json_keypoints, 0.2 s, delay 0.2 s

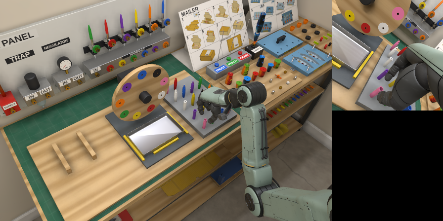R 72 -562 911, 2 -8 -100, 25 -97 8, 16, tips 19 32 149, 20 80 150, 8 53 90, -13 48 80. Base. Camera 517 27 1732, -28 -61 -74, -92 39 3
{"arm": {"points": [69.7, -552.1, 1030.7, 67.6, -544.5, 909.6, 76.3, -578.8, 912.5], "thumb": [19.5, 31.7, 148.7], "index": [20.1, 80.3, 150.2], "middle": [7.9, 52.6, 89.9], "ring": [-13.3, 48.4, 79.7]}, "base": [0.0, 0.0, 0.000]}

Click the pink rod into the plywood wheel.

{"arm": {"points": [70.2, -554.0, 1026.7, 67.4, -544.2, 905.8, 76.3, -578.7, 908.0], "thumb": [19.9, 31.1, 148.4], "index": [20.3, 80.5, 149.6], "middle": [7.8, 52.5, 90.0], "ring": [-13.3, 48.4, 79.8]}, "base": [0.1, 0.0, 0.000]}
